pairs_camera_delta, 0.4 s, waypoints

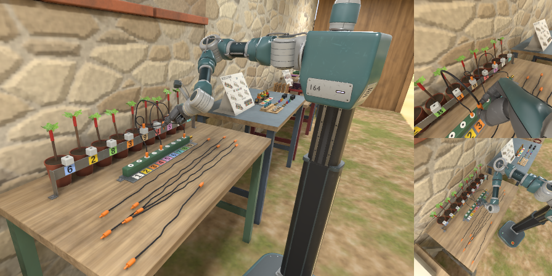R -175 -62 1050, -74 62 24, -1 -37 93, 1, tips 14 34 124, 16 57 126, 6 45 63, -10 43 56, -22 42 51. Base. Camera 558, 6 -93 -37

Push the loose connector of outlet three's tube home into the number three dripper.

position x=-65 y=+0 z=+39 grip=-1 thumb thumb_x=+1 thumb_y=+11 thumb_z=-3 index index_x=+1 index_y=-10 index_z=-3 middle middle_x=+0 middle_y=+0 middle_z=+0 ring ring_x=+0 ring_y=+0 ring_z=+0 little little_x=+0 little_y=+0 little_z=+0 | base forward=+0 left=+0 turn_left=+0.0
